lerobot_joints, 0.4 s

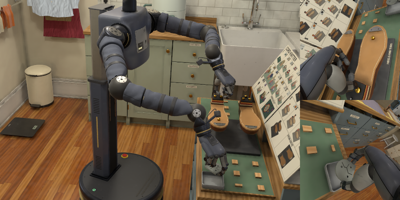R joints 61 54 -69 67 48 -53 50, 661 -475 85, 0 0 -100, 89 -46 0, 54, tips 15 11 124, 23 80 125, 6 80 125, -10 43 56, -22 42 51. L joints 81 15 -87 89 53 -66 52, 577 -67 186, 0 0 -100, -88 48 0, 13, tips 18 -27 106, 17 -66 107, 7 -43 74, -10 -41 65, -21 -39 59. Torso joints 710. Base. Camera 877 -1618 923, -36 82 -44, 91 41 3
{"right_j1.pos": 61.3, "right_j2.pos": 53.6, "right_j3.pos": -69.4, "right_j4.pos": 66.5, "right_j5.pos": 47.9, "right_j6.pos": -53.4, "right_j7.pos": 50.1, "right_grip.pos": 57, "right_thumb_x.pos": 14.9, "right_thumb_y.pos": 10.7, "right_thumb_z.pos": 124.5, "right_index_x.pos": 23.4, "right_index_y.pos": 80.3, "right_index_z.pos": 125.2, "right_middle_x.pos": 6.3, "right_middle_y.pos": 80.0, "right_middle_z.pos": 124.9, "right_ring_x.pos": -10.1, "right_ring_y.pos": 43.1, "right_ring_z.pos": 55.9, "right_little_x.pos": -21.8, "right_little_y.pos": 41.7, "right_little_z.pos": 51.4, "left_j1.pos": 81.0, "left_j2.pos": 14.8, "left_j3.pos": -86.9, "left_j4.pos": 89.4, "left_j5.pos": 53.1, "left_j6.pos": -65.6, "left_j7.pos": 51.7, "left_grip.pos": 13, "left_thumb_x.pos": 17.6, "left_thumb_y.pos": -26.9, "left_thumb_z.pos": 106.0, "left_index_x.pos": 17.3, "left_index_y.pos": -66.4, "left_index_z.pos": 107.4, "left_middle_x.pos": 6.7, "left_middle_y.pos": -43.2, "left_middle_z.pos": 73.5, "left_ring_x.pos": -9.8, "left_ring_y.pos": -40.9, "left_ring_z.pos": 65.1, "left_little_x.pos": -21.0, "left_little_y.pos": -38.8, "left_little_z.pos": 59.2, "t1.pos": 709.7, "forward.pos": 0.0, "left.pos": 0.0, "turn_left.pos": 0.0}

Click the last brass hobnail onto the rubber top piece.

{"right_j1.pos": 61.3, "right_j2.pos": 53.6, "right_j3.pos": -69.4, "right_j4.pos": 66.6, "right_j5.pos": 48.0, "right_j6.pos": -53.4, "right_j7.pos": 50.0, "right_grip.pos": 42, "right_thumb_x.pos": 16.0, "right_thumb_y.pos": 36.7, "right_thumb_z.pos": 120.5, "right_index_x.pos": 22.5, "right_index_y.pos": 70.1, "right_index_z.pos": 124.1, "right_middle_x.pos": 6.8, "right_middle_y.pos": 67.9, "right_middle_z.pos": 122.0, "right_ring_x.pos": -10.4, "right_ring_y.pos": 42.5, "right_ring_z.pos": 56.0, "right_little_x.pos": -21.1, "right_little_y.pos": 40.8, "right_little_z.pos": 52.1, "left_j1.pos": 80.3, "left_j2.pos": -2.3, "left_j3.pos": -87.4, "left_j4.pos": 70.3, "left_j5.pos": 50.3, "left_j6.pos": -65.7, "left_j7.pos": 54.6, "left_grip.pos": 13, "left_thumb_x.pos": 17.6, "left_thumb_y.pos": -26.4, "left_thumb_z.pos": 106.7, "left_index_x.pos": 17.1, "left_index_y.pos": -66.4, "left_index_z.pos": 107.3, "left_middle_x.pos": 5.7, "left_middle_y.pos": -43.2, "left_middle_z.pos": 74.5, "left_ring_x.pos": -9.8, "left_ring_y.pos": -39.9, "left_ring_z.pos": 65.7, "left_little_x.pos": -20.8, "left_little_y.pos": -38.8, "left_little_z.pos": 59.4, "t1.pos": 709.7, "forward.pos": 0.1, "left.pos": 0.0, "turn_left.pos": 0.0}
